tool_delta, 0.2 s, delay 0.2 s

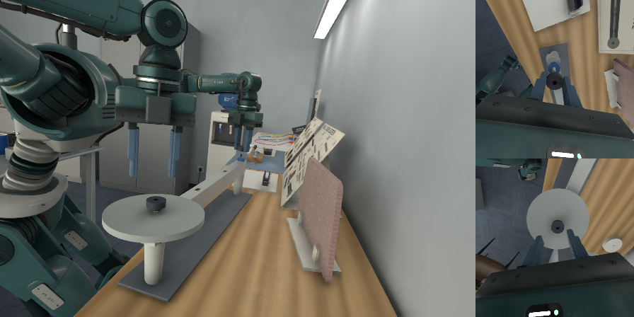R -120 125 415, -1 100 0, 94 1 33, 47. L 32 162 887, 0 100 -1, 76 -1 -65, 30. Base. Camera 337, 2 22 97, 99 -11 0

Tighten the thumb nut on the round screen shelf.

R500500500500500500500 L509497509500500500494 B500500500
